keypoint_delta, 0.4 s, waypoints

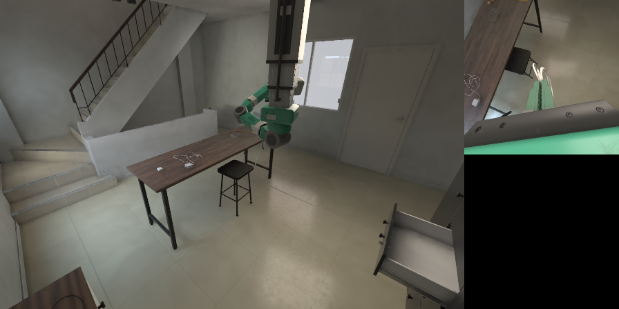R 330 348 1654, 10 85 52, 98 0 -19, 3. Base. Camera 1864, 0 43 90, 100 1 0

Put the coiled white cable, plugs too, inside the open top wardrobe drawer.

R500500500505500499496500501 B473399404
